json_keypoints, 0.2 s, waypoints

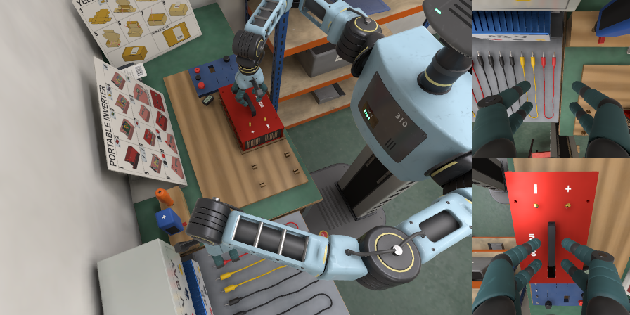R 366 -311 136, 0 0 -100, 100 3 0, 30, tips 19 -23 131, 19 23 131, -19 23 131, -19 -23 131. L 601 116 182, 0 0 -100, 2 -100 0, 60, tips 19 38 131, 19 -38 131, -19 -38 131, -19 37 131. Base. Camera 563 249 896, -9 -43 -90, -94 33 -6
{"right": {"points": [366.2, -311.1, 255.8, 341.1, -311.7, 135.8, 390.8, -310.4, 135.7], "thumb": [18.8, -22.9, 130.8], "index": [18.6, 23.0, 130.7], "middle": [-18.6, 23.3, 130.8], "ring": [-18.6, -23.1, 130.8]}, "left": {"points": [601.0, 115.6, 302.1, 601.8, 75.8, 182.0, 600.3, 156.2, 182.3], "thumb": [18.6, 38.3, 131.3], "index": [18.6, -38.3, 130.9], "middle": [-18.6, -37.7, 131.1], "ring": [-18.6, 37.4, 130.7]}, "base": [0.0, 0.0, 0.000]}

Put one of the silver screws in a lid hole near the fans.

{"right": {"points": [366.6, -311.4, 257.3, 340.6, -312.0, 137.5, 391.7, -310.7, 137.2], "thumb": [18.8, -22.7, 130.8], "index": [18.6, 23.1, 130.6], "middle": [-18.6, 23.4, 130.6], "ring": [-18.6, -22.5, 130.8]}, "left": {"points": [600.5, 116.3, 302.1, 601.8, 75.8, 182.2, 600.3, 156.5, 182.0], "thumb": [18.6, 38.1, 131.3], "index": [18.6, -39.1, 131.5], "middle": [-18.6, -37.9, 131.1], "ring": [-18.6, 37.0, 130.7]}, "base": [0.1, 0.0, 0.000]}
